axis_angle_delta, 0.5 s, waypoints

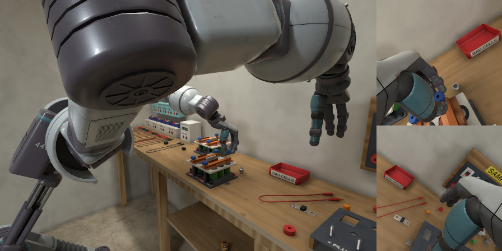R 583 -637 312, 0 0 -100, 100 0 0, 119, tips 21 -14 152, 30 130 154, 6 130 155. L 697 -194 130, 0 -1 -100, -100 6 0, 17, tips 22 -39 153, 34 -76 154, 9 -77 154. Base. Camera -54 -834 464, 60 77 -20, 78 -62 -3

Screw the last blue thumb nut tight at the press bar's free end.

right position: 0.0 0.0 0.0; index: 0.0 0.0 0.0; middle: 0.0 0.0 0.0
left position: -0.3 -0.1 -0.6; rotation: -0.84 -0.54 0.04 1.1; gripper: 0.1; thumb: 0.1 -0.8 -0.2; index: -0.1 0.5 -0.2; middle: 0.0 0.4 -0.1
base: 0.0 0.0 0.0
